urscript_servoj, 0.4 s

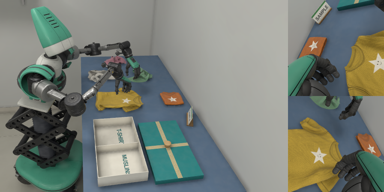R joints 99 38 -70 102 86 -77 10, 521 -32 148, -9 -8 -99, 58 81 -12, 47, tips 15 16 124, 21 78 125, 4 77 125, -12 78 121, -28 80 109. L joints 87 53 -56 99 79 -83 11, 573 201 144, -13 3 -99, -85 51 13, 47, tips 15 -16 124, 21 -78 125, 4 -78 125, -13 -78 122, -27 -80 110. Torso joints 160. Base. Camera 652 -1448 990, 1 85 -52, 100 3 7
servoj([1.7205, 0.6559, -1.2244, 1.7817, 1.5003, -1.3470, 0.1731]) # right
rq_move(131) # right
set_thumb([0.015, 0.016, 0.124]) # right
set_index([0.021, 0.078, 0.125]) # right
set_middle([0.004, 0.077, 0.125]) # right
set_ring([-0.012, 0.078, 0.121]) # right
set_little([-0.028, 0.080, 0.109]) # right
servoj([1.5251, 0.9280, -0.9747, 1.7275, 1.3870, -1.4429, 0.1958]) # left
rq_move(130) # left
set_thumb([0.015, -0.016, 0.124]) # left
set_index([0.021, -0.078, 0.125]) # left
set_middle([0.004, -0.078, 0.125]) # left
set_ring([-0.013, -0.078, 0.122]) # left
set_little([-0.027, -0.080, 0.110]) # left
set_torso([0.160])
set_base([0.000, 0.000, 0.0000])

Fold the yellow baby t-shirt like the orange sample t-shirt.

servoj([1.6945, 0.8260, -1.1201, 1.9873, 1.7017, -1.3325, -0.0526]) # right
rq_move(130) # right
set_thumb([0.015, 0.015, 0.124]) # right
set_middle([0.004, 0.078, 0.125]) # right
servoj([1.5112, 0.9748, -0.8929, 1.7514, 1.5460, -1.4228, -0.0825]) # left
set_middle([0.004, -0.077, 0.125]) # left
set_base([0.000, 0.000, 0.0001])
